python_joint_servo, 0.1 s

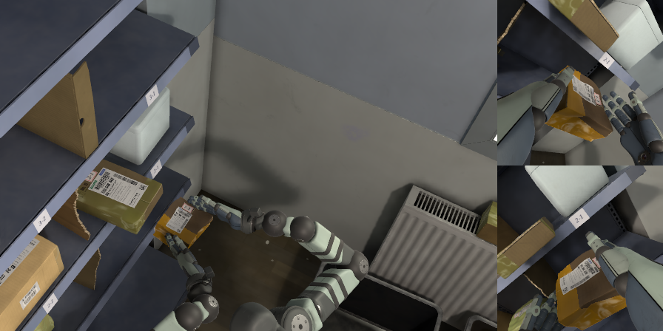R joints 127 114 99 137 49 -8 21, 396 -330 264, 55 83 -10, 82 -55 -16, 25, tips 47 87 62, 23 120 81, 4 129 86, -15 123 80. L joints 100 -10 103 104 46 58 46, 376 -302 240, 7 -100 -3, -98 -7 20, 27, tips 47 -87 62, 23 -122 79, 4 -131 83, -15 -122 81. Torso joints 503. Camera 2 474 1715, 20 -57 -80, -88 -46 10
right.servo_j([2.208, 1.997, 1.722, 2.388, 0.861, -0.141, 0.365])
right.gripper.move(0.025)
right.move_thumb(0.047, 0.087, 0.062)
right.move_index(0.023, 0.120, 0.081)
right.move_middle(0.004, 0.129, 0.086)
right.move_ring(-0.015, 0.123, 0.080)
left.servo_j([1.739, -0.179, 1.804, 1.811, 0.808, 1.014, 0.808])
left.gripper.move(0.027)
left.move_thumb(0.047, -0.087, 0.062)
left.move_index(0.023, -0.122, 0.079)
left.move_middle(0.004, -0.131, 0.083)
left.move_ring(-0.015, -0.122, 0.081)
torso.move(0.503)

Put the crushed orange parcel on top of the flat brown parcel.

right.servo_j([2.251, 1.921, 1.893, 2.349, 0.992, -0.283, 0.472])
right.move_thumb(0.046, 0.087, 0.062)
right.move_middle(0.004, 0.128, 0.086)
right.move_ring(-0.013, 0.103, 0.097)
left.servo_j([1.770, -0.268, 2.002, 1.785, 1.100, 1.003, 0.947])
left.gripper.move(0.011)
left.move_index(0.023, -0.114, 0.088)
left.move_middle(0.005, -0.123, 0.092)
left.move_ring(-0.015, -0.122, 0.082)
